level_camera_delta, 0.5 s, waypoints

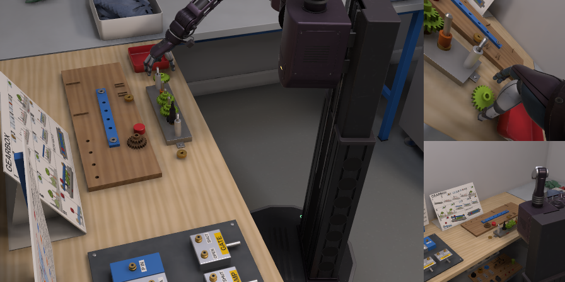R -150 1093 1663, 0 100 0, -95 0 -30, 75, tips 12 -4 105, 20 83 106, 5 83 105, -8 34 56, -17 33 50. Base. Camera 1131, 2 65 76, 100 -3 0

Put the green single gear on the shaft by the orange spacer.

R502528500501500500486t500506500i500494500m500490500r500500500l500500500 B500500500
